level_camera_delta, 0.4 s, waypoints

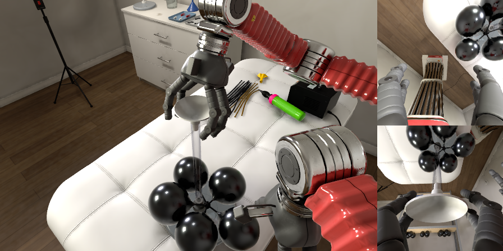R -12 346 396, -29 89 -35, 74 -1 -67, 87, tips 18 -54 146, 18 49 147, -18 48 147, -18 -51 147. L 139 467 189, 0 100 0, -5 0 100, 126, tips 18 74 147, 18 -74 147, -18 -74 147, -18 74 147. Camera 759, -4 67 74, 100 5 0

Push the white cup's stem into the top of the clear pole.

R502496502501500499528t500487501i500518500m500519500r500483500 L501500500500500500500
